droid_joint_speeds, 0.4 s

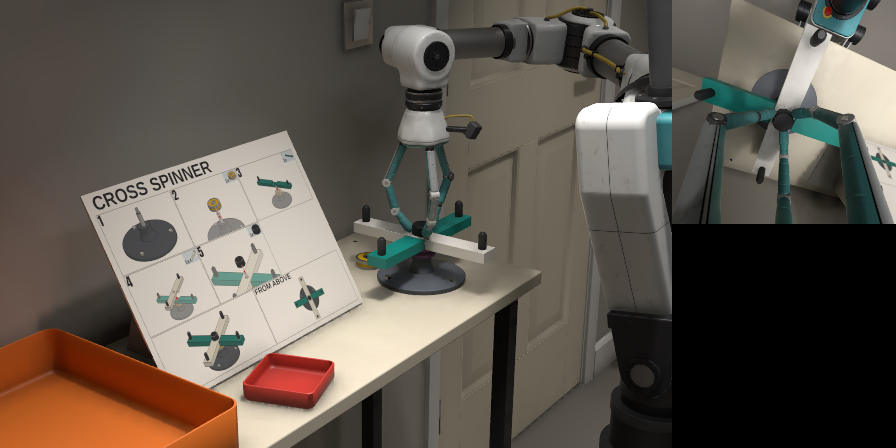R joints 105 49 -91 113 -84 93 165, 462 -139 893, -1 0 -100, 19 98 0, 27, tips 0 -20 199, 16 9 199, -18 10 199. Torso joints 247. Base. Camera -398 1278 1476, 56 -76 -33, -81 -59 -1

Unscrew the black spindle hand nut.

[-0.01, 0.01, 0.01, 0.01, -0.01, 0.00, -0.96, 0.94, 0.000, 0.017, -0.009, -0.017, -0.015, -0.009, 0.023, -0.013, -0.012, -0.001, 0.000, 0.000, 0.000]
